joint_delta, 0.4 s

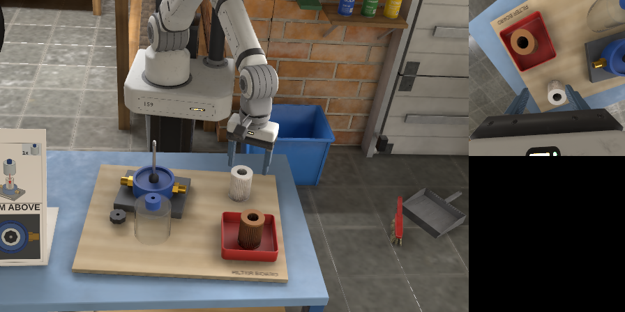R joints -26 38 79 0 62 -139, 623 271 164, 1 1 -100, -26 -96 -1, 74. Torso joints 459. Base. Camera 1702 205 972, -81 2 -59, -4 99 10

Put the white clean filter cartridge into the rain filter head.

R484447652501404515500
